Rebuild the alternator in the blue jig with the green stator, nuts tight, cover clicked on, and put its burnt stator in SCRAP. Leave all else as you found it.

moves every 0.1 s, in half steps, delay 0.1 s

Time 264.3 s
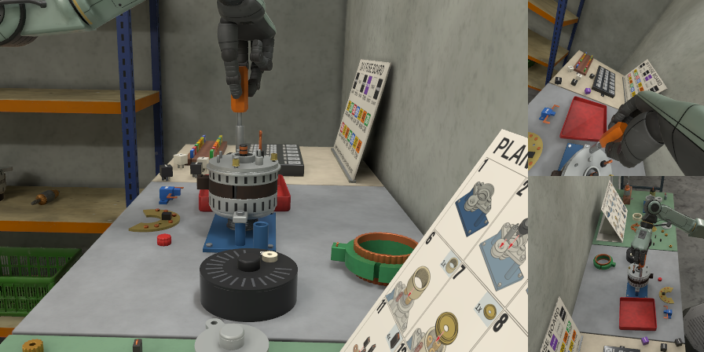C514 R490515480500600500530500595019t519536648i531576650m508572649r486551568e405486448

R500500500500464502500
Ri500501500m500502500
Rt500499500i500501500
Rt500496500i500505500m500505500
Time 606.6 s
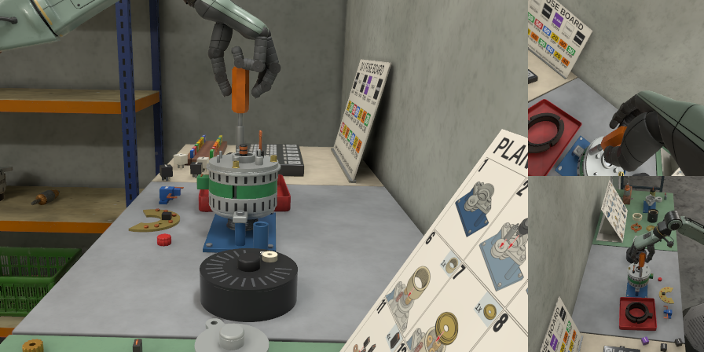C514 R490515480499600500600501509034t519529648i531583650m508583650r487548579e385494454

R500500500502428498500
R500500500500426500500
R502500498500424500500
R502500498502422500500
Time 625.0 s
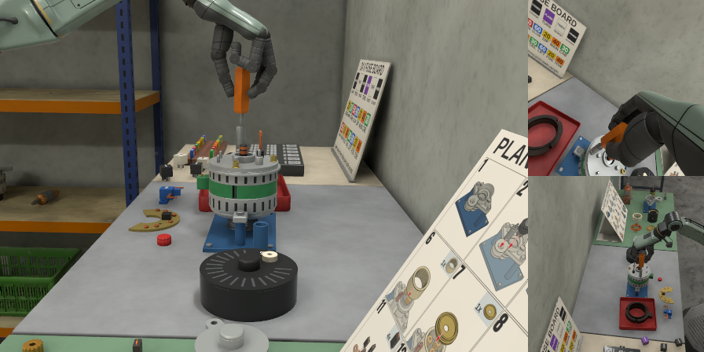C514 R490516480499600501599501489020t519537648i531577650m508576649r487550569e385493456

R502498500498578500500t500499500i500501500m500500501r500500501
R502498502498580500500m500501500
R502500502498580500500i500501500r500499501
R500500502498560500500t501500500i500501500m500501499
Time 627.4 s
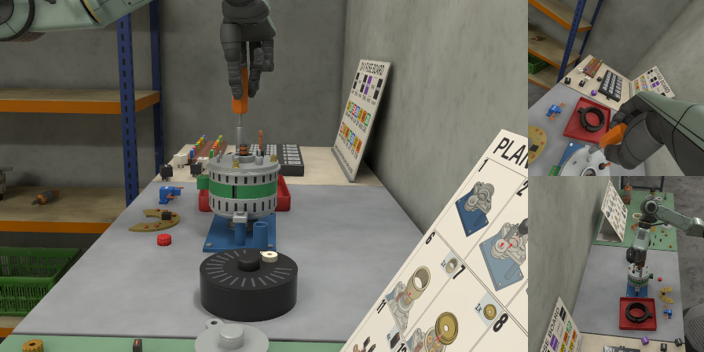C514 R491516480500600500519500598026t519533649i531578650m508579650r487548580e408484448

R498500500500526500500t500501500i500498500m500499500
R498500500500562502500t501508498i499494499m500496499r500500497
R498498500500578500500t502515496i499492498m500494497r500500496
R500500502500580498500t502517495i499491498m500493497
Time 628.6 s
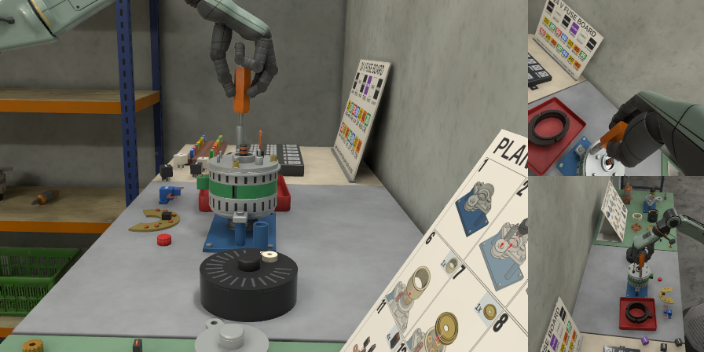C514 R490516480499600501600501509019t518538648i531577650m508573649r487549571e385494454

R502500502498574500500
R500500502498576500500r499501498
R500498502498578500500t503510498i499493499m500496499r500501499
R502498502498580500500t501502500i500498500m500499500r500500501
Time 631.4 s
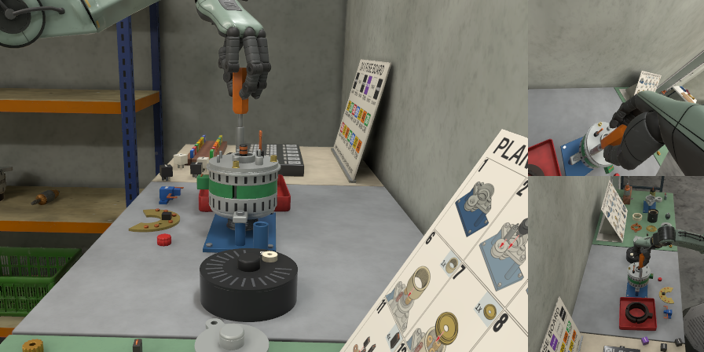C514 R490515480500600500557500418034t520530649i531583650m508582650r487548580e397487467

R500500500500472500500
R500500500500442500500
R498500498500430500500
R498498498500426498500
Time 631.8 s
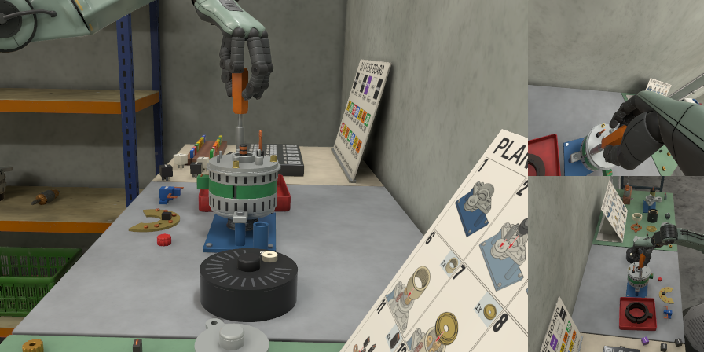C514 R491516480499600500573501432034t520530649i531583650m508582650r487548580e393490464

R500500500500426498500
R502500500500426498500
R502500500502428500500
R500500500502430500500
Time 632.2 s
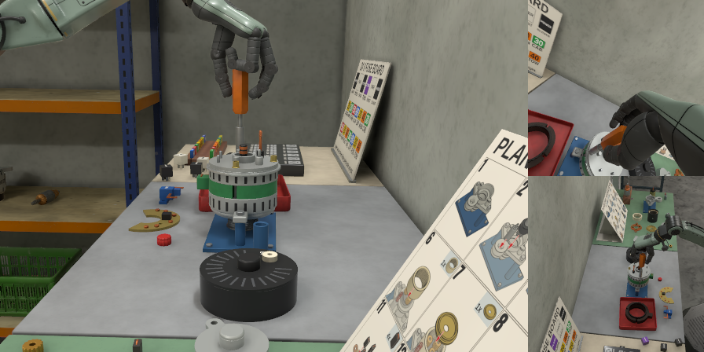C514 R490516480500600499598500482034t520530649i531583650m508582650r487548580e386493457

R500500498502430498500
R500498498502430498500
R500498500500428500500
R500500500500426500500
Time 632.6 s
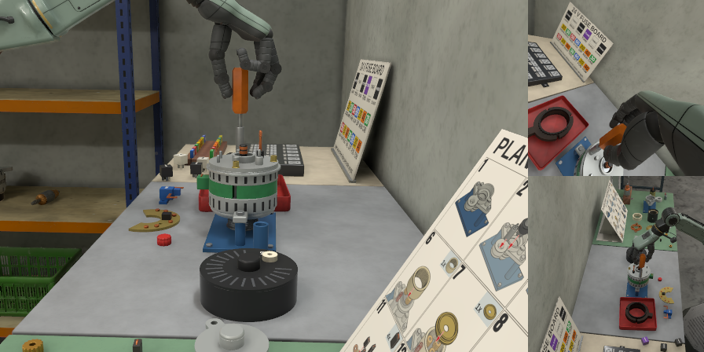C514 R491515480500600500594500534034t520530649i531583650m508582650r487548580e387493452

R502500500502426500500
R500500500502428500500t500502500i499499500m500499500
R500498500502428500500t500506500i500495500m500495500
R500498500502428502500i500492500
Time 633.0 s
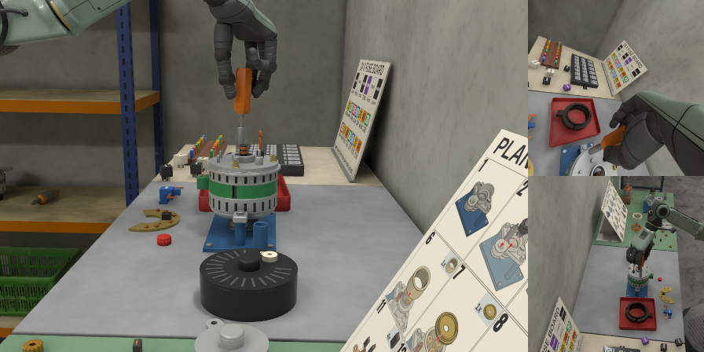C514 R490516480501600500561500579034t520530649i531583650m508582650r487548580e396490449

R502498498500450502500t500506500i500495500m500495500
R502500500500480502500t499500500i500494500m500500499
R498500500500522500500t500509497i499496499m500495498r500500499
R498500500500560500500t501521493i498492497m500490496r500500497
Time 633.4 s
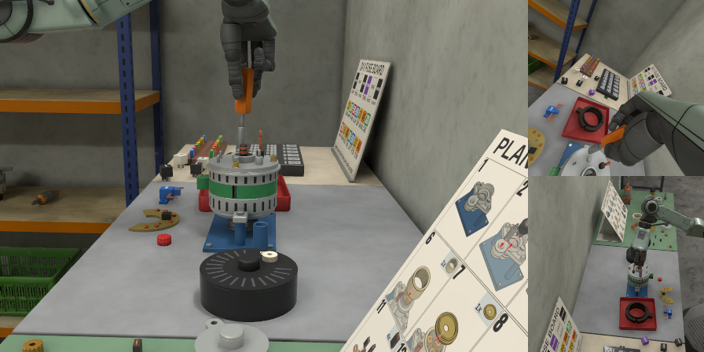C514 R491515480500600500529500596024t520534649i531576650m508579650r487548580e405485448

R496500501500578500500t503532488i498488495m499485494r500500496
R498498502500582500500i498487495m499485494r500500496
R500498500500578500500m499484494r500500496
R502498500500574500500i498487496m500484494r500500497
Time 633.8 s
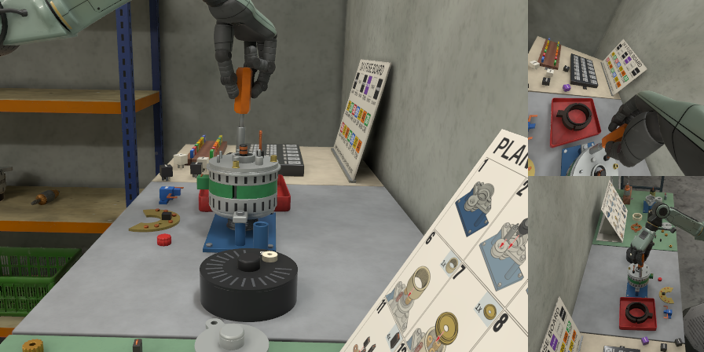C514 R490516480499600500573500568019t520538648i531574649m507578649r487548576e393491449

R500498502500574498500r500500497
R500498502498574498500r500501497
R500498502498564500500
R500498502500538500500r500501497
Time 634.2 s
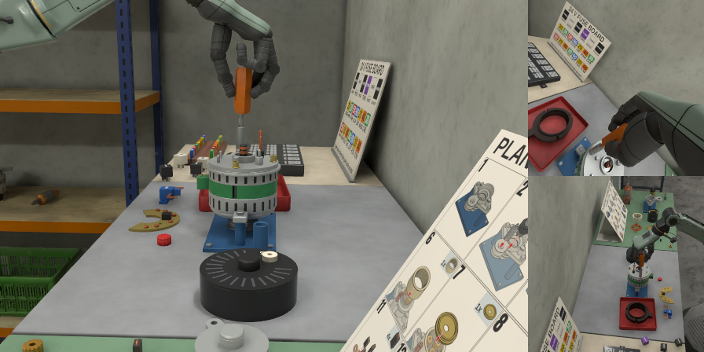C514 R490516480500600500598500519019t521538648i531574650m508578650r487549572e385494453

R502498500
R502498500500502500500t500525491i498489496m500486494r500501498
Rt499519494i499491497m500489496r500501498
R500498500t500522492i498490496m500487495r500502499
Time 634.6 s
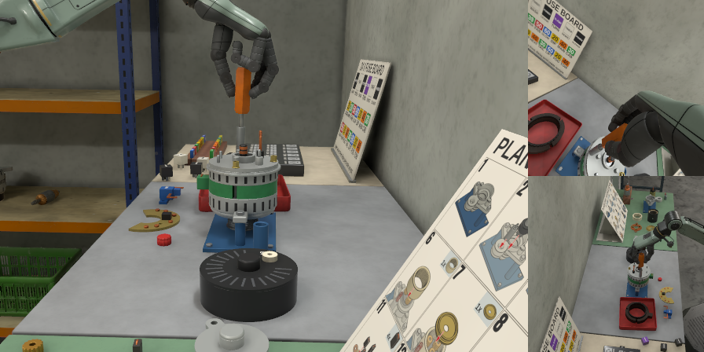C514 R491516480500600500600500502019t521538648i531574650m508578650r487550569e385494454

Rt500520494i498491497m500489496
hold
hold
hold
R498498500500530500500
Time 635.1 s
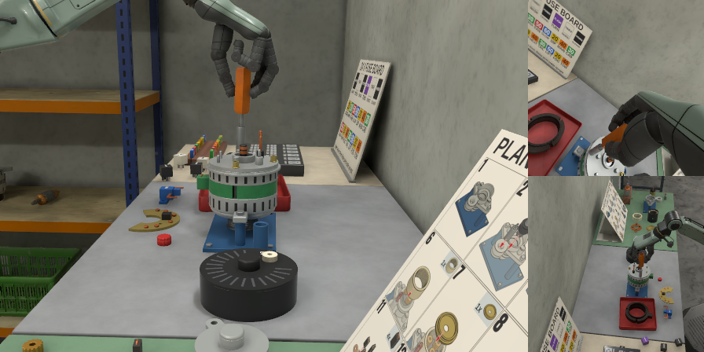C514 R491516480500600500600500502020t521537648i530575649m508578650r487552568e385494454

R500498500500558500500
R500498502498568500500t500522493m499488496
R500498500498564500500t501525491i499489496m499487494
R500496500500540500500t502528490i498488496m499485494
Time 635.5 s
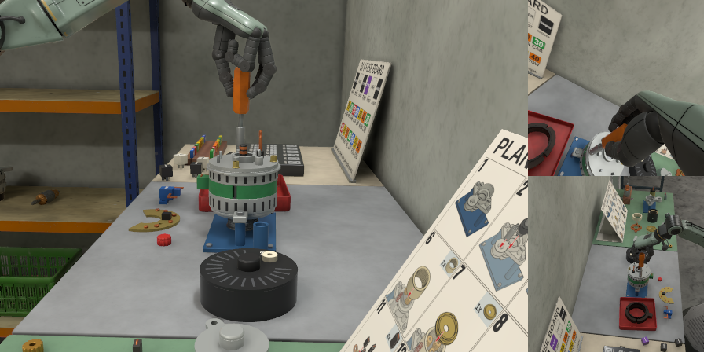C514 R490515480500600500595500468020t519537648i530574649m508578650r487552568e387493458

R500496500500514500500t503529489i498488496m500484493
R500496498
Rt504529489
R500496500500506500500
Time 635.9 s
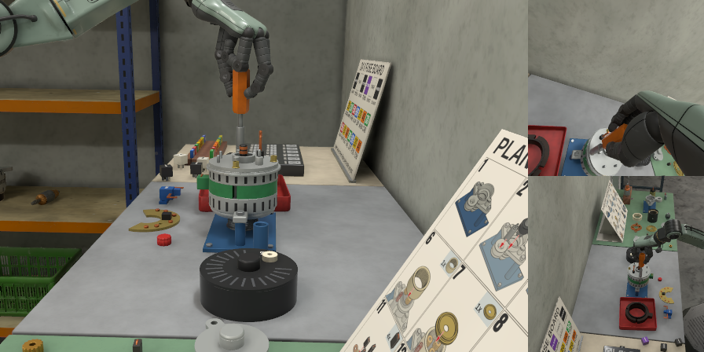C514 R490515480500600500588500452020t518537648i531573649m508578650r487552568e389492460

R500498500500530500500
R500498498500556500500
R500498500500568500500
R500498500498564500500
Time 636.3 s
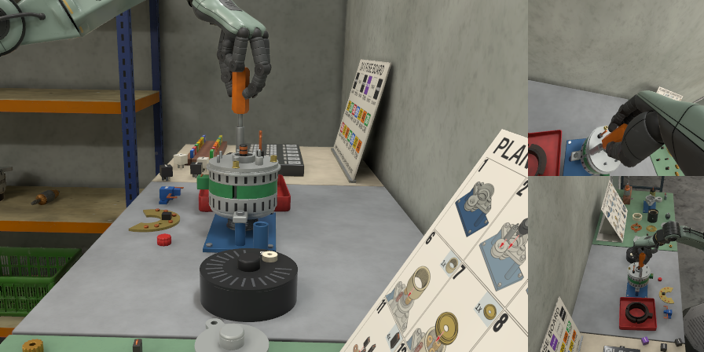C514 R490515480500600501575500434020t518537648i531573649m509579650r487552568e392490463

R500496500498540500500t507529489m498483493
hold
hold
Rt510530489
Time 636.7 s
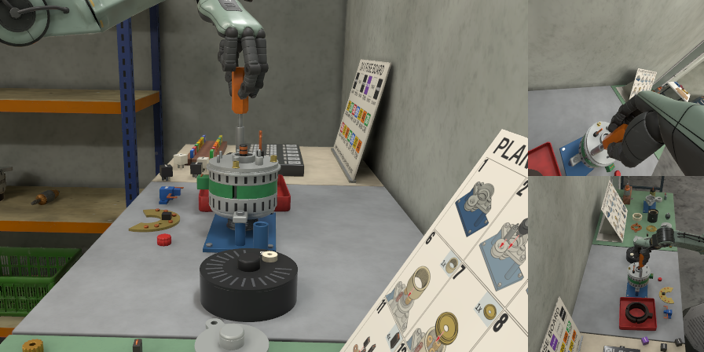C514 R491515480501600500552500415020t515537648i531573649m507579650r487552568e398487468

R498498498500496500500t510529489
R500498498500472500500t510527490i498490496
R500496498500452500500t508521494i499493498m500488496
R498496498500464500500t501507498i499497499m500496499
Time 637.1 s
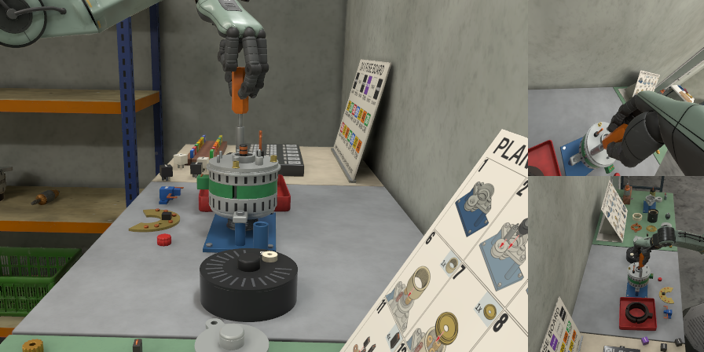C514 R491516480500600500560500420019t518537648i531573649m507578650r487552568e396488467

R498498498500484500500t496500500i500499500m500501500
Rt495499500i500500499m500502500
R500500502500494500500
R500500502500468500500t499500500i500501500m500501500
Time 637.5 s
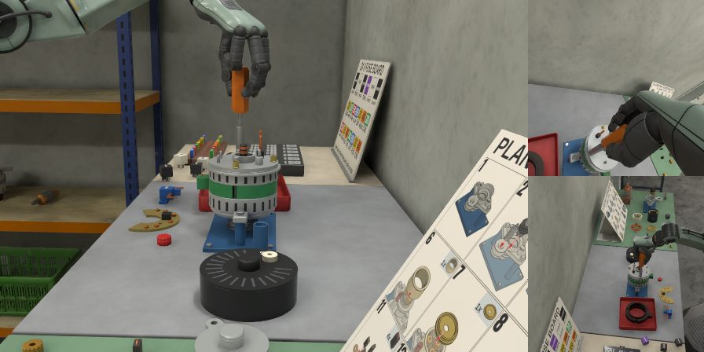C514 R491515480500600500573500432023t516535649i531574649m507580650r487552568e393489464

R498500500502446500500t500498499i500503500m500503499
R497498495502460500500t501493500i500507501m500506500r500499503
R498500498500484498500t502494500m501504500r500499506
Rt503497500m501501500r500499506
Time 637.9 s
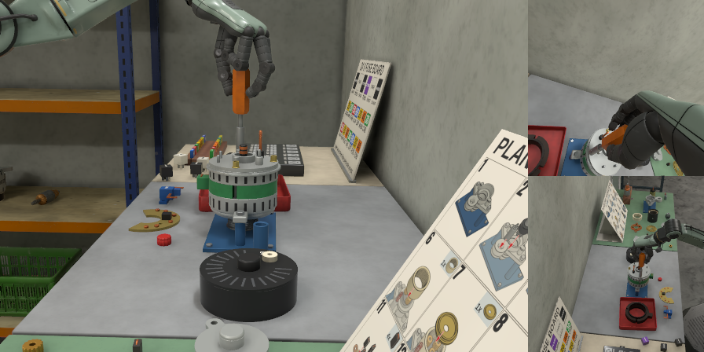C514 R490515480499600500589501454029t516532648i531578649m507584650r487551568e389492460

Rt503504500i499499500m501498500r500498509
Rt502506500i499495500m500495500
Rt501508500i500495500m500492500
Rt500504500i500495500m500490500
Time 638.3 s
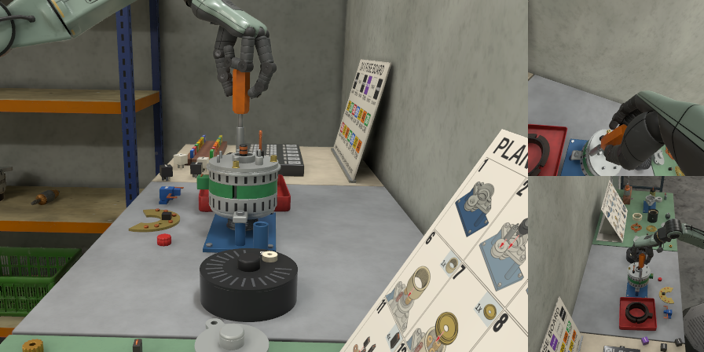C514 R491515480500600500589500455030t519533648i530579650m508583650r487549579e388492460

Rt500499500i500495500m500495500
Rt500503499i500498499m500499499
Rt501515496i499496498m500497498r500500497
Rt502524492i499492497m500493496r500500496
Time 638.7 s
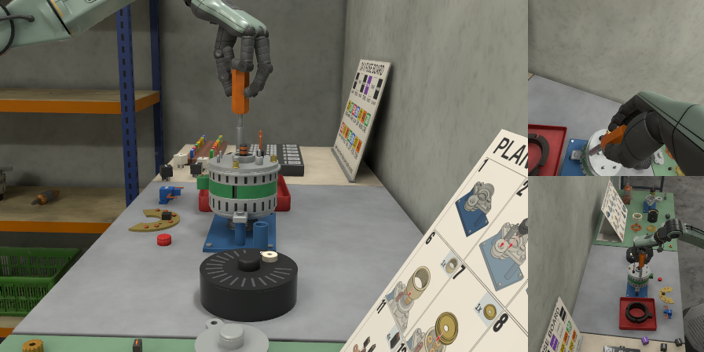C514 R490515480500600500589500455023t519534649i531574650m508576650r487549580e388492460

R500498498t502524492i498489497m499490496
R500496498m499488496r500500497
R500492500r500500497
R500490502r500500497
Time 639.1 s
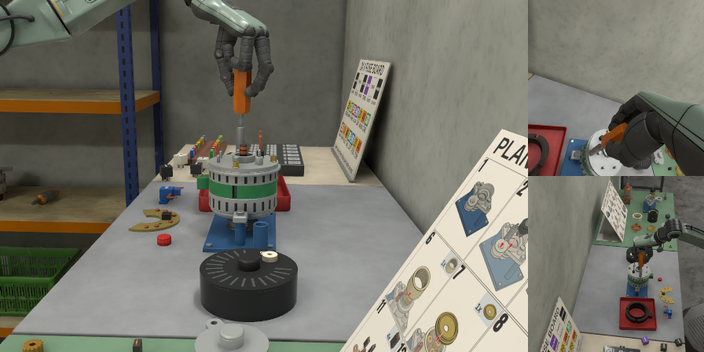C514 R491515480500600500589500455019t520538648i530575650m508577649r487549575e388492460

R500490502m500489495r500501497
R500490500r500501497
R500490500
R500490500r500501497
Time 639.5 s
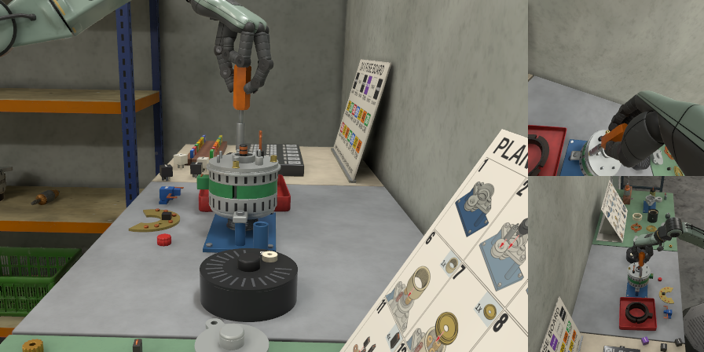C514 R491513480500600500589500455019t520538648i530574650m508577649r487550571e389492460

R500490500
hold
Rr499501499
hold
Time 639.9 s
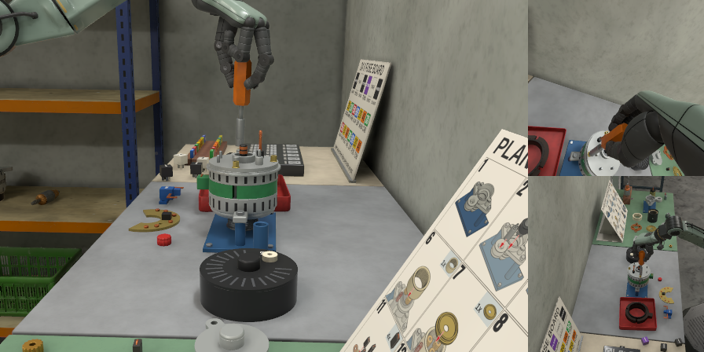C514 R491511480500600500589500455019t520538648i530574650m508577649r487551568e389491460

hold
hold
R502486492500498500500
R504474478500494500500
R511468455500488500500
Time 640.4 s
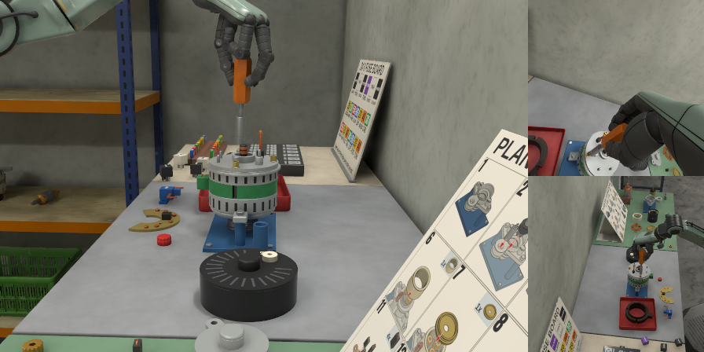C514 R491510479500600500590500456019t520538648i530574650m508577649r486552568e390491460

R517468432500484502500
R523480413500480500500
R525500401500478500500
R522530405500476500500
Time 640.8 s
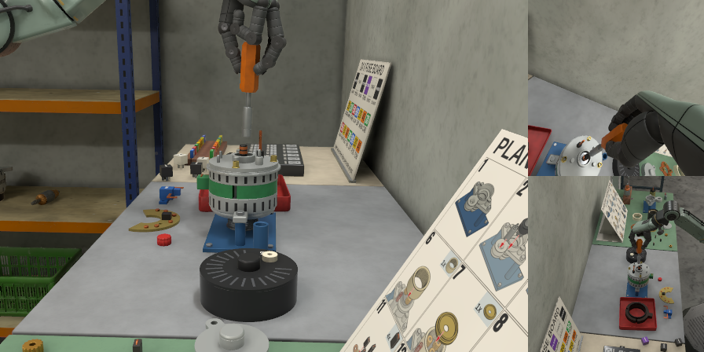C514 R495505463500600500595500469019t520538648i530574650m508577649r486552568e392491455

R520554416500476500500
R514576436500478500500
R511586451500478498500
R509584463498482498500
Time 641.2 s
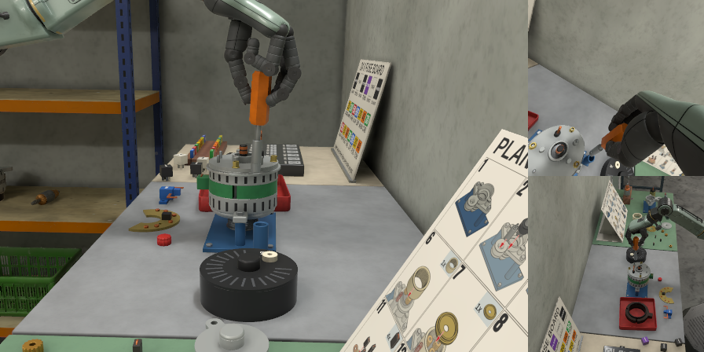C514 R499518446499600500599501486019t520538648i530574650m508577649r486552568e390492447

R508570471498486498500
R504548480500490498500t500522493
R502530490500494498500
R501514496
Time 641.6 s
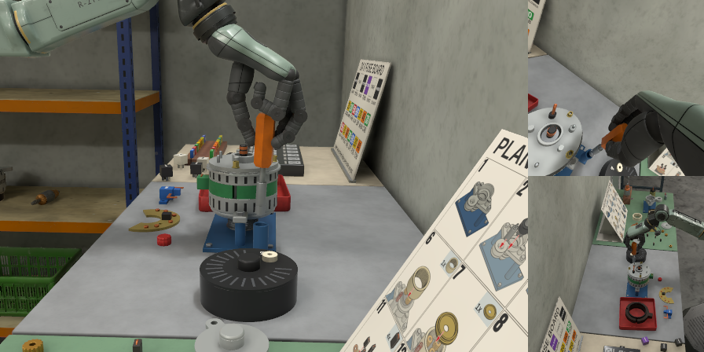C514 R500531440500600500600500497019t520538648i530574650m508577649r486552568e387493444

R500504500500498500500
hold
hold
hold
hold
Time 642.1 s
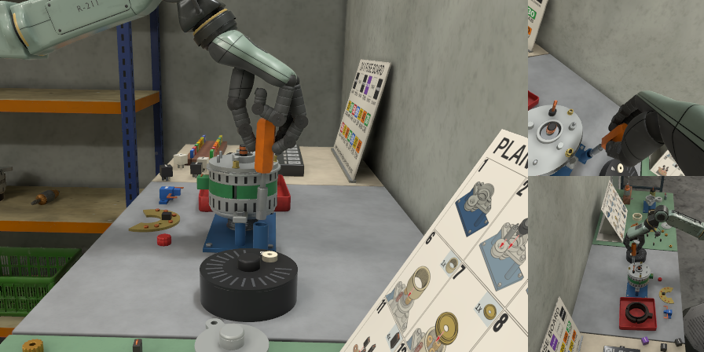C514 R501532440500600500600500498019t519538648i530574650m508577649r486552568e387493443

hold
R497500504
R497504506
R495506505
R495506505
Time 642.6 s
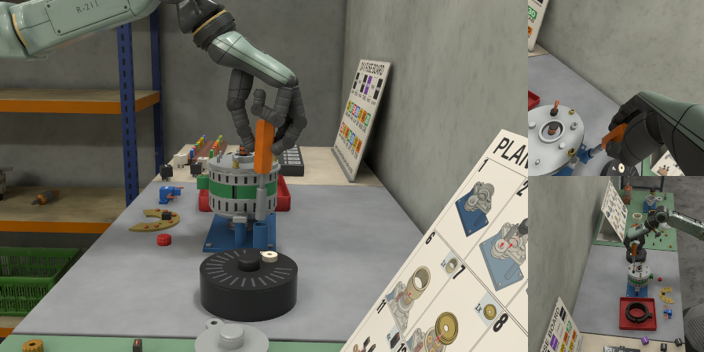C514 R500533440500600500600500498019t519538648i530574650m508577649r486552568e386493444

R495504505
R497502506
hold
hold
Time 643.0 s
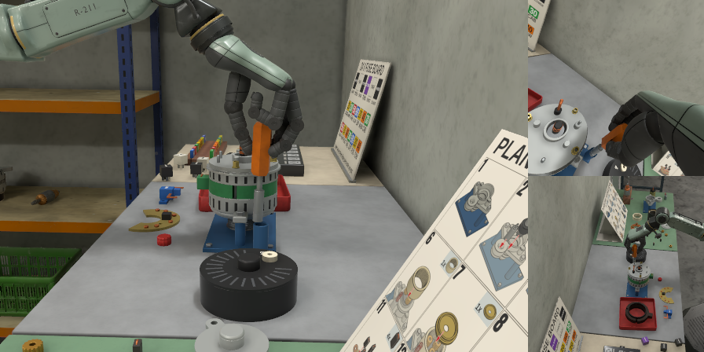C514 R499534442500600500600500498019t519538648i530574650m508577649r486552568e385494444

R500500500
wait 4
R503500496
R507502493
R507506495
R502510498
